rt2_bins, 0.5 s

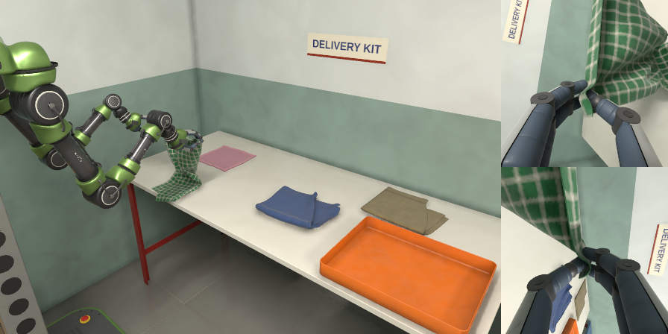R 692 -176 1093, 94 1 -35, 35 0 94, 0, tips 0 -4 145, 12 5 146, -12 3 147. L 692 109 1096, 79 -54 -29, -34 0 -94, 0, tips 0 3 145, 12 -4 147, -12 -4 147. Base. Camera -308 -1394 1704, 67 61 -43, 67 -74 -2

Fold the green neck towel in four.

0 112 129 171 129 97 128 255 128 128 128 128 128 128 128 128 128 112 129 169 130 97 128 255 128 128 128 128 128 128 128 128 128 128 128 128
